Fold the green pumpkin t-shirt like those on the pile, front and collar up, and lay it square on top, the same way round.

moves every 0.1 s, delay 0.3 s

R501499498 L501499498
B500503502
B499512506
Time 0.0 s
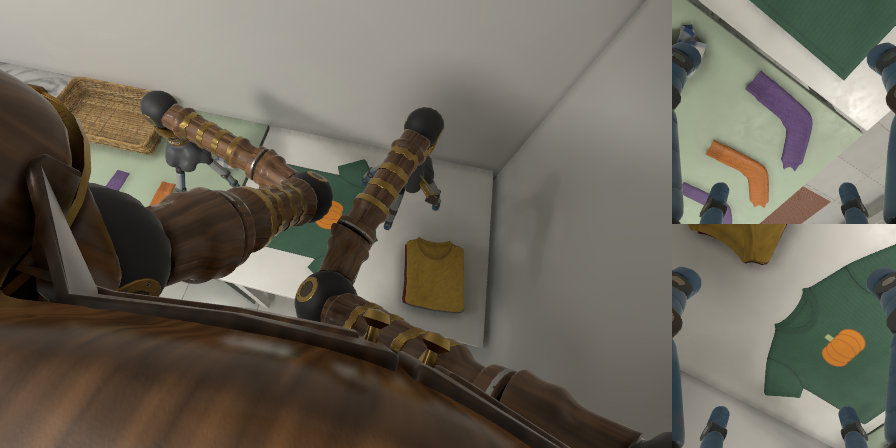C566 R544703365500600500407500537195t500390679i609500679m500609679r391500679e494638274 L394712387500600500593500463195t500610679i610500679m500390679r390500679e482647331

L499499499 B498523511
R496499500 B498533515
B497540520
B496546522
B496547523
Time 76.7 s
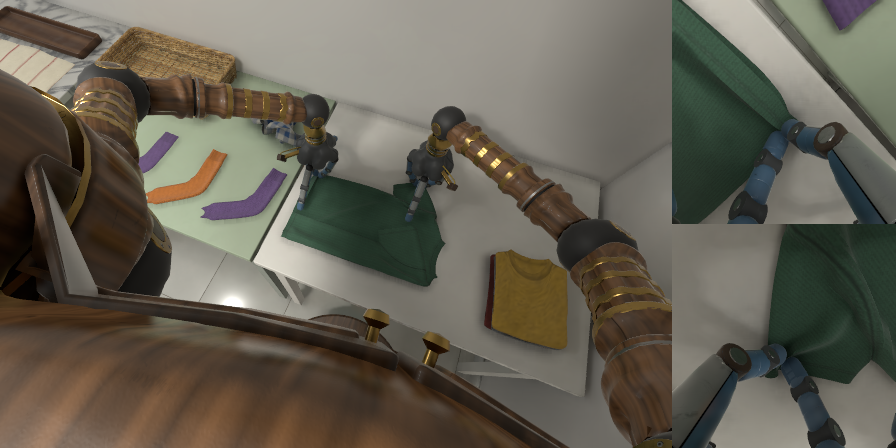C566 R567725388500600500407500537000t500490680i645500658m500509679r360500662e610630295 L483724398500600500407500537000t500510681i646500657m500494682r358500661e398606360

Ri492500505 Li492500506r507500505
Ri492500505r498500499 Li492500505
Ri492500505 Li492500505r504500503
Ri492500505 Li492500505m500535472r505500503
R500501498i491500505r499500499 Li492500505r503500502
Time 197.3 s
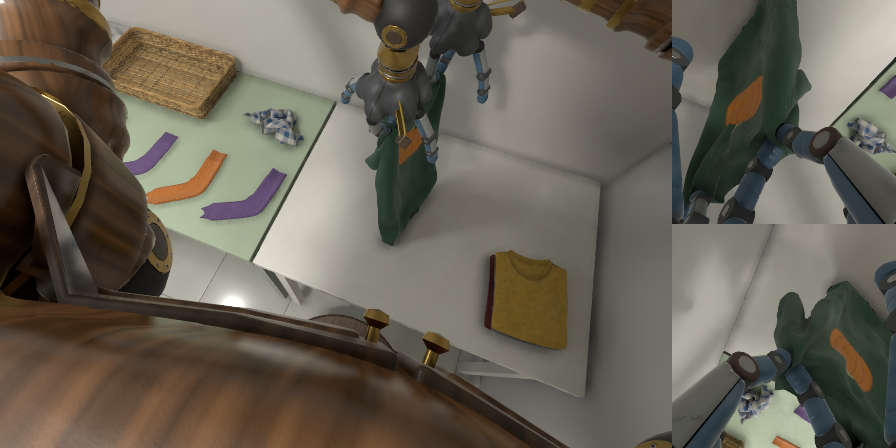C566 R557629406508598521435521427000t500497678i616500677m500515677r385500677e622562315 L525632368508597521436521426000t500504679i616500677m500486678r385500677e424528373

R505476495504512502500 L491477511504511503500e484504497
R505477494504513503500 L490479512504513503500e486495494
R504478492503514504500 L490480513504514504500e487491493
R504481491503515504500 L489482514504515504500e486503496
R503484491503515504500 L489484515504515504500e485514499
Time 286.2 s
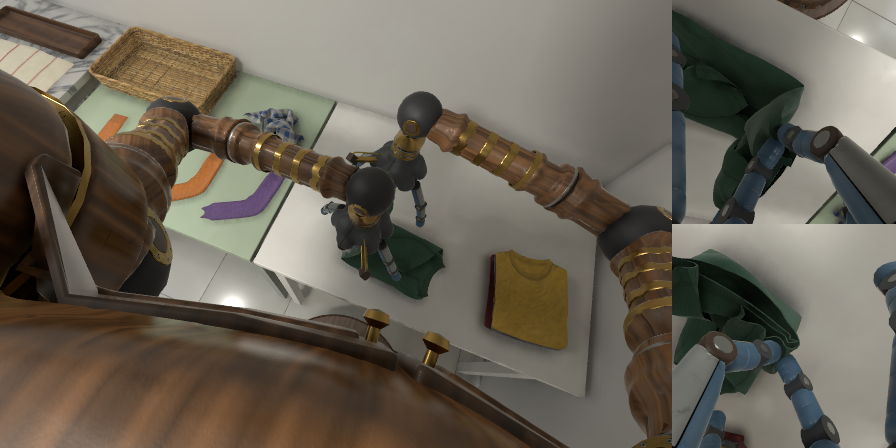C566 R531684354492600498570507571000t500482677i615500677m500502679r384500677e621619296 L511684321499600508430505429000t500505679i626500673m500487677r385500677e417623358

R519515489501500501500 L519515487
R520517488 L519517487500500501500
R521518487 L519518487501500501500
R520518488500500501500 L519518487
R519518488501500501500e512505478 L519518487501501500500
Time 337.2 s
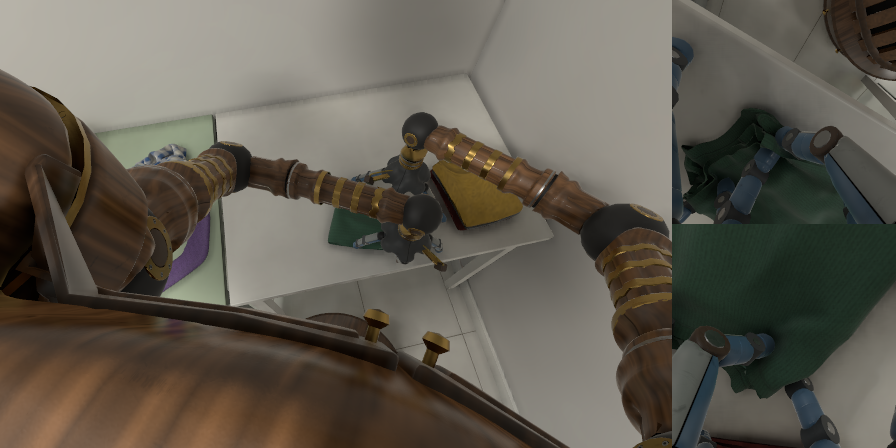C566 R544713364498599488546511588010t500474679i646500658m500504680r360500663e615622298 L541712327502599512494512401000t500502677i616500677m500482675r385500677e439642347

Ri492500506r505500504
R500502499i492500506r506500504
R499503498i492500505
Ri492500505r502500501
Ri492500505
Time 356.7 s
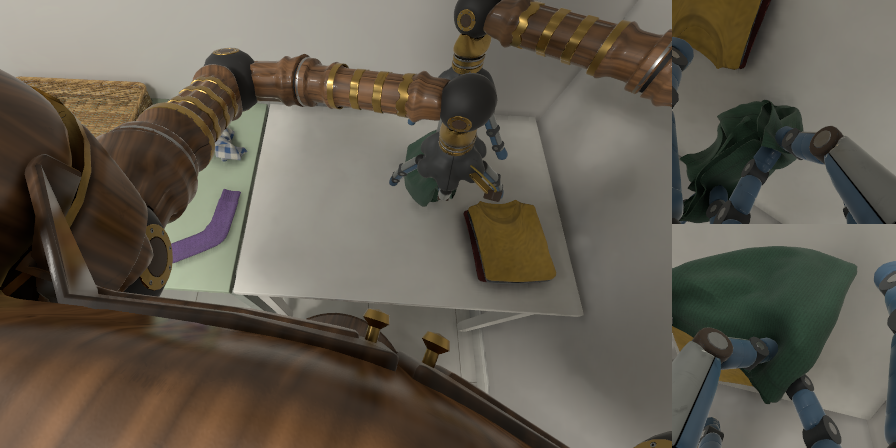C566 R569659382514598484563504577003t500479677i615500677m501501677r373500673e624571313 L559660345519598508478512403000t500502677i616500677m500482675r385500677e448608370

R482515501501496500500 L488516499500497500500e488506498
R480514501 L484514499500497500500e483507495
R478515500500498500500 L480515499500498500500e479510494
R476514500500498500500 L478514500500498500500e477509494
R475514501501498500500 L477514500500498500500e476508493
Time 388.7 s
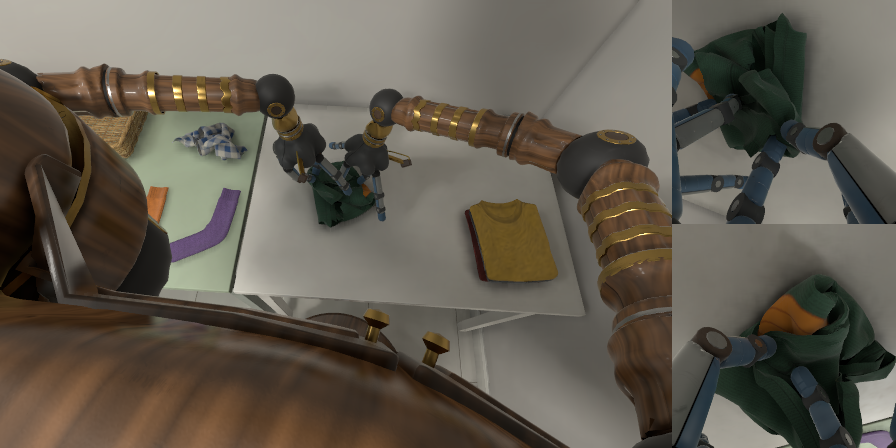C566 R511707378478597489416475452029t500476678i646500658m500524679r357500660e599602319 L481687372521598499446511417000t500509681i615500677m498489683r385500677e370592344

R500503498500501499500t500502500m500498500r497500497
Rt500504500m500495500
R500501499t500504500
Rt500504500m500495500
Rt500504500m500495500
Rt500504500m500495500
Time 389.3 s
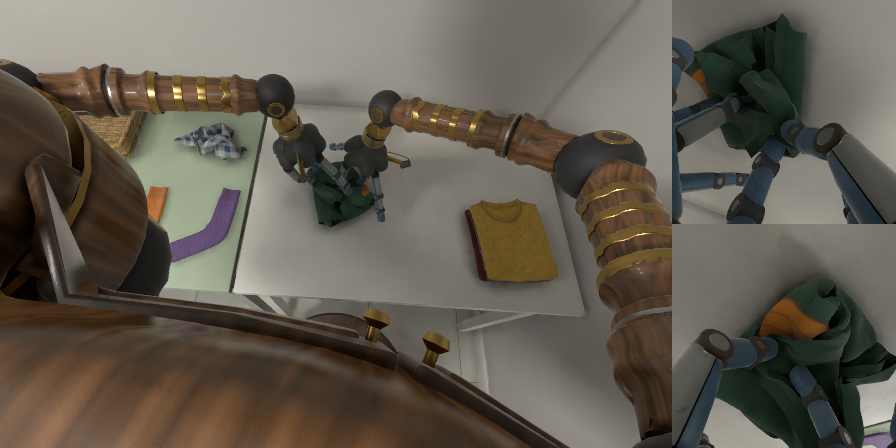C566 R511708378479597489415476453023t500479678i646500658m500522679r358500661e599603319 L481687372521598499446510417000t500509681i615500677m498489683r385500677e370592344

Rt500504501m500495500
Rt500504501m500494500
Rt500505500m500494500
Rt500506499m500494499
Rt500506499m500493499
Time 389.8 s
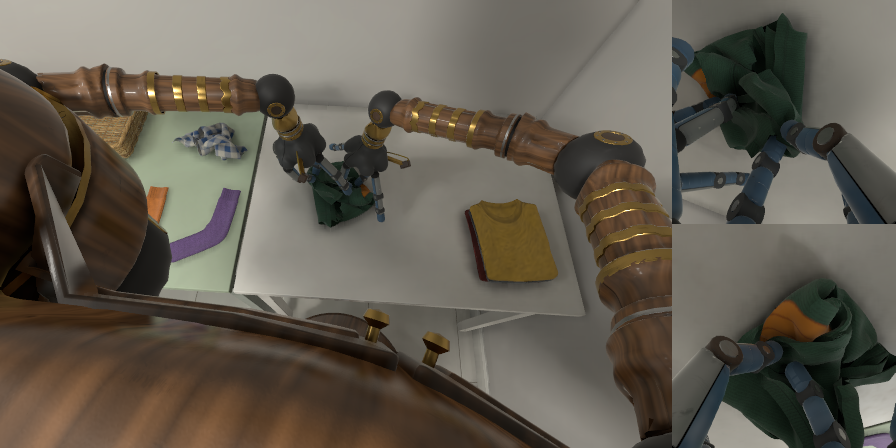C566 R511708378479597489415476453011t500485679i646500658m500515679r358500661e599603319 L481687372521598499446510417000t500509681i615500677m498489683r385500677e370592344

Rt500505500m500493501
Rt500505500m500493501
Rt500506501m500493499
Rt500509498m500489495
Rt500516489i496500504m500473485r500500499
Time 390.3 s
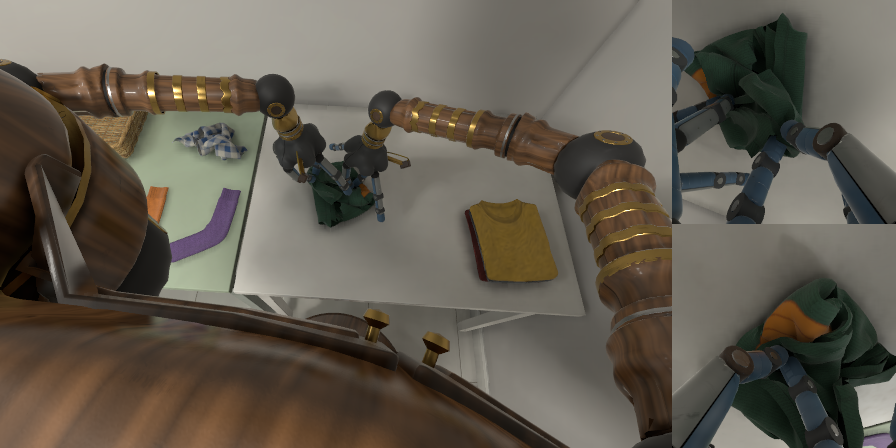C566 R511708378479597489415476453000t500492680i646500658m500508682r358500661e599603319 L481687372521598499446510417000t500509681i615500677m498489683r385500677e370592344

Rt500524482i493500506m500460474r503500503
Rt500526480i492500506m500456469r506500505
Ri492500506r506500505
Ri492500506r507500505
Ri492500505r506500504
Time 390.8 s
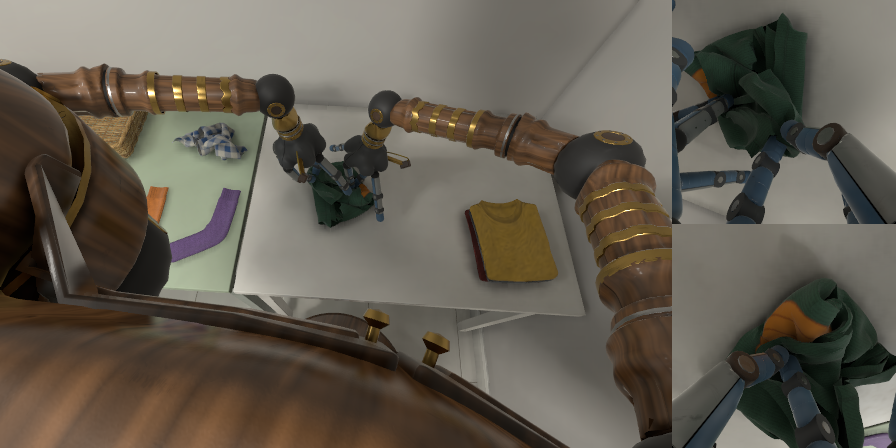C566 R511708378479597489415476453000t500493680i641500662m500506682r361500664e599603319 L481687372521598499446510417000t500509681i615500677m498489683r385500677e370592344

Ri492500505r504500503
Ri492500505r505500503
R501498499i492500505r504500502
R502495499i491500505r502500501
R504491499r503500502
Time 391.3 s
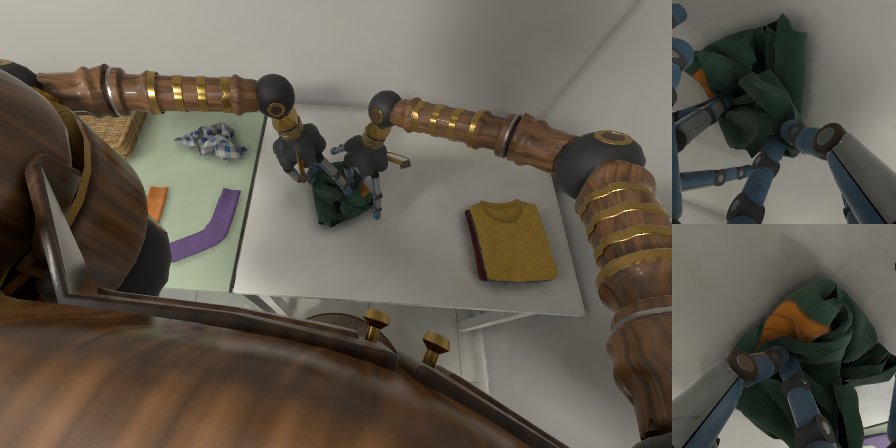C566 R511708378479597489415476453000t500493680i629500670m500505682r370500670e599603319 L481687372521598499446510417000t500509681i615500677m498489683r385500677e370592344

R505487500i496500502r505500502
R505485500i497500501r503500502
R506484500500499500500i497500501r502500501e505491501
R507484500i497500501r503500501e505490502
R507484500r501500500e505491501
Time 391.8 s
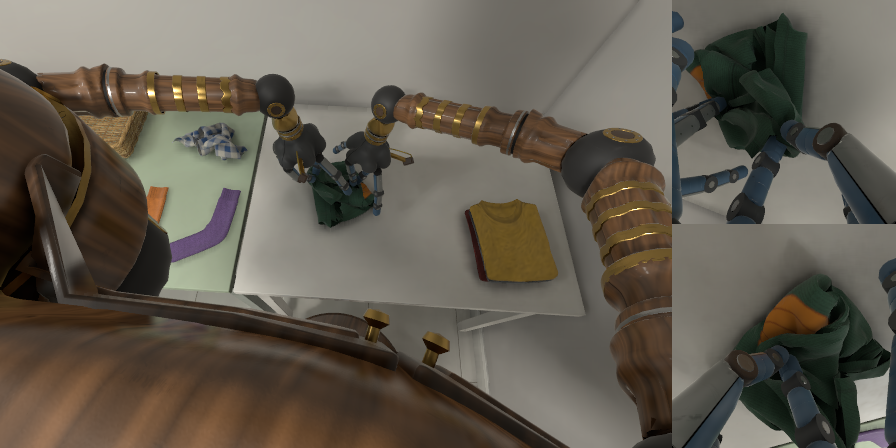C566 R513704378479597489415476453000t500493680i619500676m500505682r377500674e600601319 L481687372521598499446510417000t500509681i615500677m498489683r385500677e370592344

R506486500t500501499i503500499m500498499r500500499
R505488501i515500492m500500497r490500494
R503491499i520500488r484500490
Rt500504498i520500487m500497496r483500489
R500498499t500508496i505500497m500489493r496500498
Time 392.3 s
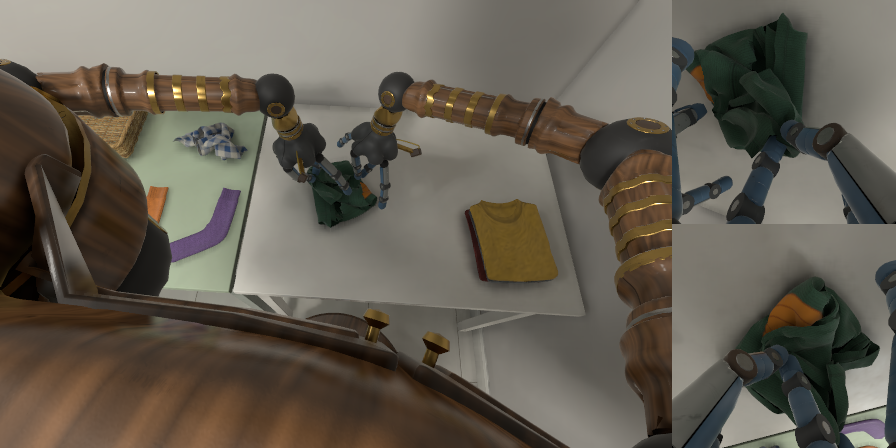C566 R516697379479597489415476452000t500492680i616500677m500506682r379500675e604596319 L481687372521598499446510417000t500509681i615500677m498489683r385500677e370592344

Rt500506497i492500505m500490494r508500505
Rt500502498i492500505m500494496r506500504
Rt500500499i502500499m500496497r499500499
Ri509500494r491500494
Rt500502498i508500494m500494496
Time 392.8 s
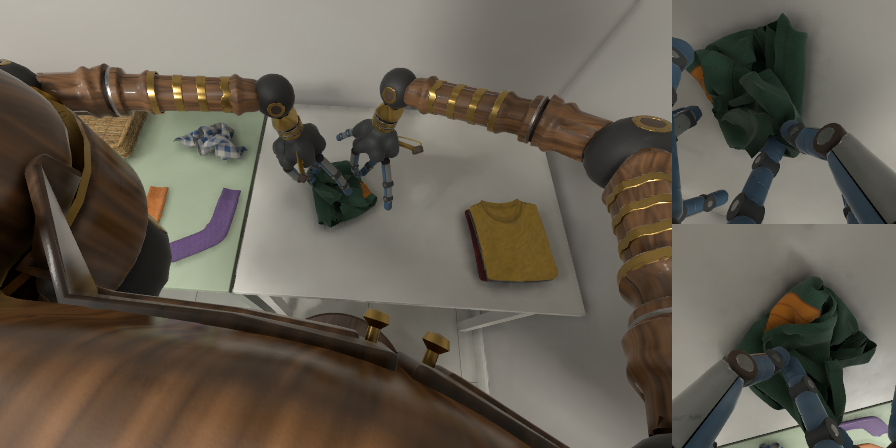C566 R516695379479597489415476452000t500494679i631500669m500509681r369500669e605595319 L481687372521598499446510417000t500509680i615500677m498489683r385500677e370592344

Rt500503498i502500498m500493496r498500498
Ri498500501r501500501
Ri496500503r503500502
Ri496500503r504500503
Ri497500503r502500501
Ri498500502r502500501
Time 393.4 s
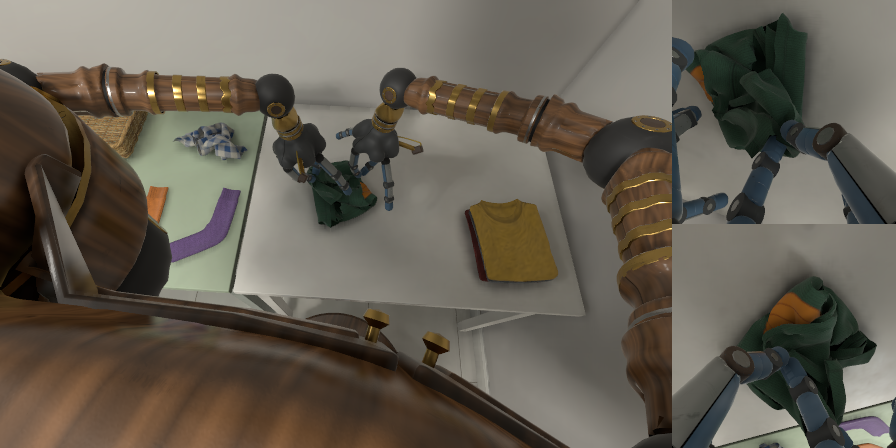C566 R516695379479597489415476452000t500493678i637500665m500509680r363500665e605595319 L481687372521598499446510417000t500509680i615500677m498489683r385500677e370592344

Ri498500501r503500501
Rt500502498
Rm500494496r501500501
hold
Rt500502499m500495497
hold
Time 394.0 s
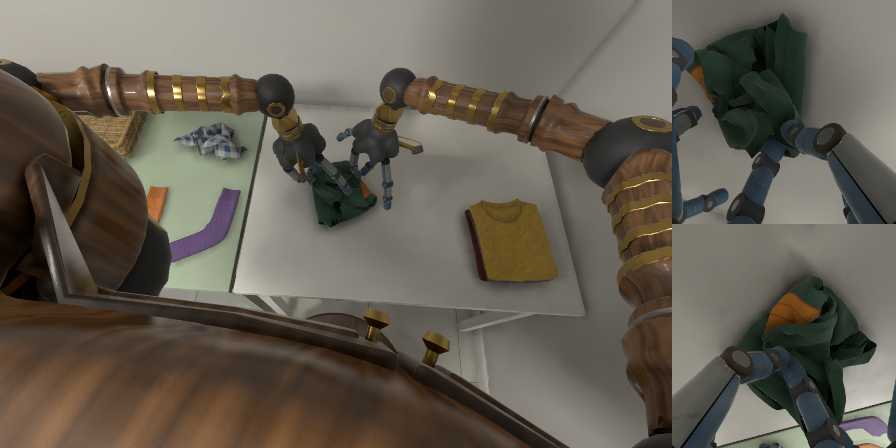C566 R516695379479597489415476452000t500493678i631500668m500509680r369500668e605595319 L481687372521598499446510417000t500509680i615500677m498489683r385500677e370592344

hold
hold
hold
hold
hold
Rm500495497
Rt500501499
hold
hold
Rm500496497
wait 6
R499500498501501500500t500500499i501500500m500497498r499500499
R498502497501502499500t500492501i506500496m500506500r494500496
R496503497501503498500t500483502i511500492m500516501r488500491
R495504497501503497500t500481501i512500490m500519501r488500490
R495506496501504497500m500514501r492500493
R495508496501504497500t500495500
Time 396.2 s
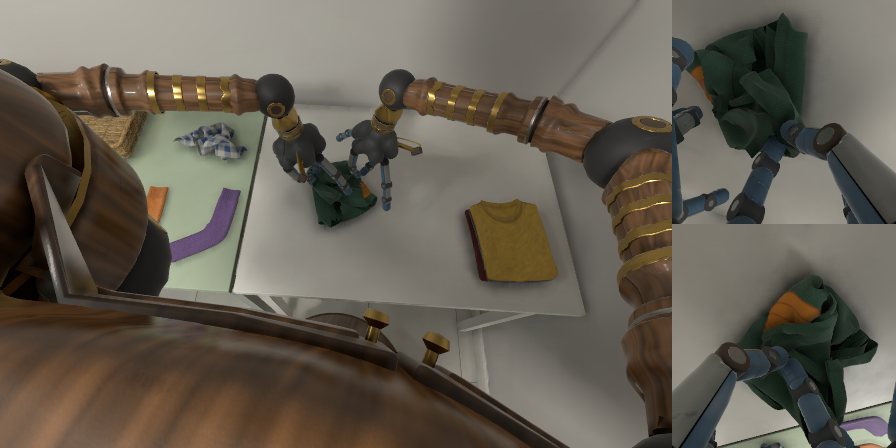C566 R516695379479597490415477453000t500491677i634500667m500510678r367500667e605595319 L481687372521598499446510417000t500509680i615500677m498489683r385500677e369592344

R496509496m500502500
R496510497t500501500
R497511497m500499500e492505502
R497511497
R498510498t500501500
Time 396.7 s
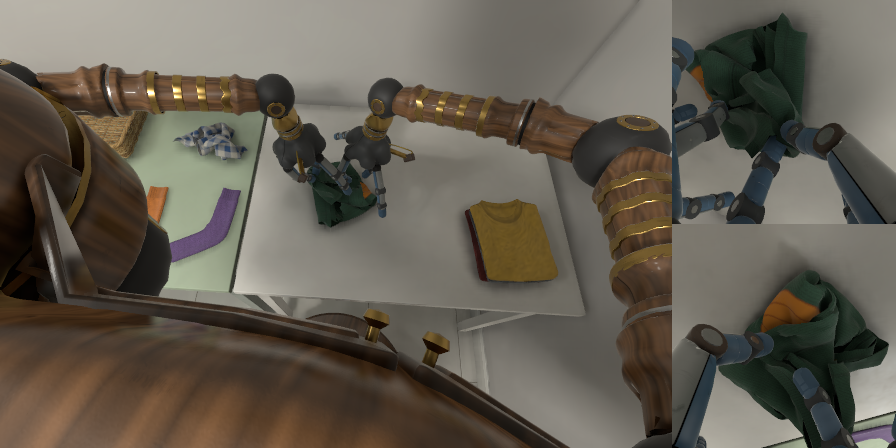C566 R513699378483598492411482458036t500472679i645500658m500528679r355500658e602597320 L481687372521598499446510417000t500509680i615500677m498489683r385500677e370592344

R499510497t500501500m500499500
R499509498
R500507498
R500503499
hold
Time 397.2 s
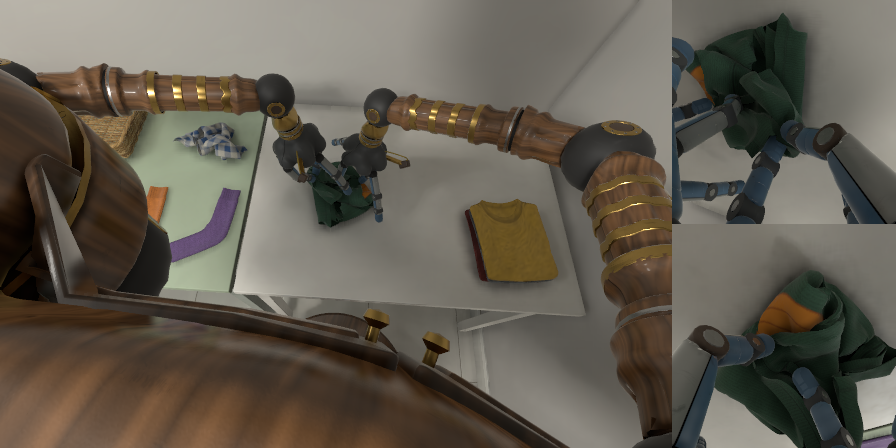C566 R511706377483598492411482458034t500474679i646500657m500527679r355500658e599599320 L481687372521598499446510417000t500509680i615500677m498489683r385500677e370592344

R500499498
hold
hold
hold
R500500499
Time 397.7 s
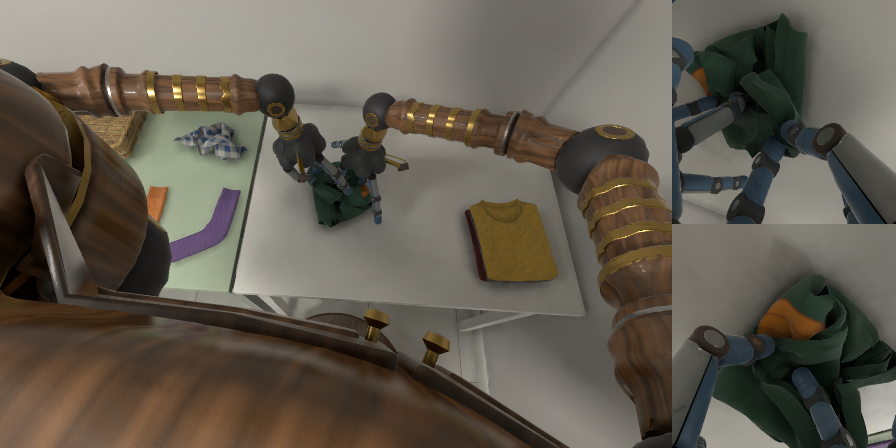C566 R511708377483598492411482458033t500474679i646500657m500526679r355500658e598601320 L481687372521598499446510417000t500509680i615500677m498489683r385500677e370592344

R500501499
R500501499
R500501499
R500501498
R500502498
hold
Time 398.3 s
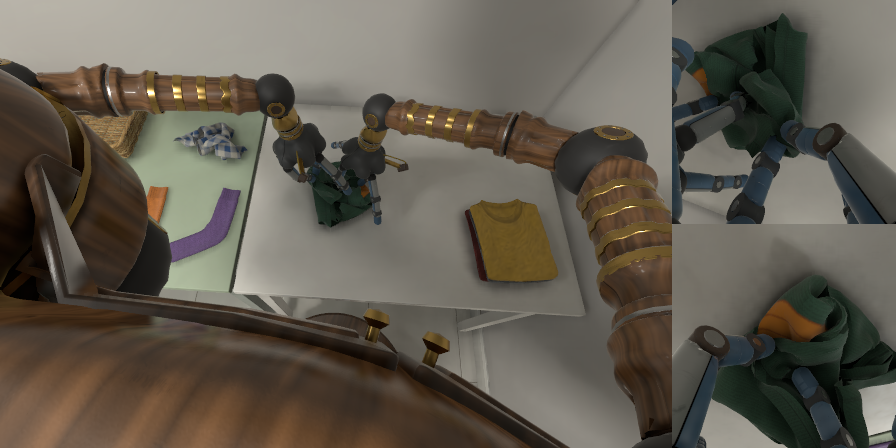C566 R511708377483598492411482458033t500474679i646500657m500526679r355500658e598601320 L481687372521598499446510417000t500509680i615500677m498489683r385500677e370592344

R500501499
R500501499
hold
Rm500499500
hold
